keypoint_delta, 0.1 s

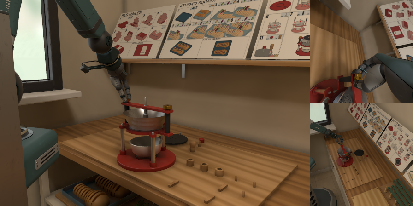R -108 159 958, 32 95 -3, 10 0 99, 19, tips 16 28 124, 26 61 126, 7 62 125. Base. Camera 382, 0 18 98, 100 0 0

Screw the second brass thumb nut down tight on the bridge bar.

R508498502487504511487504482t501524492i496487495m499489494 B500500500
